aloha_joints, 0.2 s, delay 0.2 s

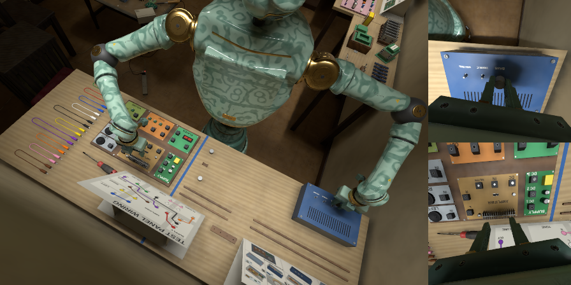R joints 46 61 -61 110 95 -100 76, 396 -320 132, 0 0 -100, 0 100 0, 41. L joints 29 88 -59 94 103 -66 7, 315 554 112, 0 0 -100, 32 95 0, 20. Torso joints 397. Base. Camera 689 29 1034, -45 -6 -89, -31 94 10
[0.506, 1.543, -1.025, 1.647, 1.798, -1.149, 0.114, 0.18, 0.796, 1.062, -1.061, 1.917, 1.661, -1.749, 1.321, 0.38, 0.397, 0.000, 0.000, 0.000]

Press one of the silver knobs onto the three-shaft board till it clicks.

[0.502, 1.532, -1.028, 1.637, 1.791, -1.142, 0.110, 0.00, 0.796, 1.062, -1.061, 1.917, 1.661, -1.748, 1.321, 0.38, 0.397, 0.000, 0.000, 0.000]
